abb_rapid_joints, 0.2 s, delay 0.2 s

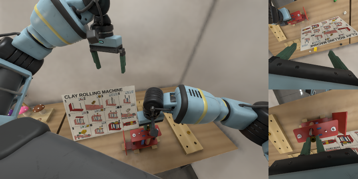R joints 99 10 -92 104 -97 88 -116, 368 29 168, 1 0 -100, -51 86 0, 18. L joints 121 44 -73 99 -73 115 -120, 439 235 435, 0 0 -100, 0 100 0, 110. Torso joints 486. Base. Camera 134 26 617, 72 24 -65, 31 -95 0
T_ROB_R: MoveAbsJ [98.8,9.9,-92.4,104.1,-97.2,88.0,-116.0], vmax, fine, tool0;
T_ROB_R: g_MoveTo 18.4;
T_ROB_L: MoveAbsJ [120.6,43.5,-73.2,98.5,-73.3,114.8,-119.6], vmax, fine, tool0;
T_ROB_L: g_MoveTo 110.0;
Set_torso [485.7];
Set_base [0.0,0.0,0.0];

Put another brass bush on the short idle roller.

T_ROB_R: MoveAbsJ [98.6,10.7,-92.7,105.0,-97.6,87.8,-115.6], vmax, fine, tool0;
T_ROB_R: g_MoveTo 8.8;
T_ROB_L: MoveAbsJ [120.7,43.5,-73.2,98.5,-73.3,114.9,-119.6], vmax, fine, tool0;
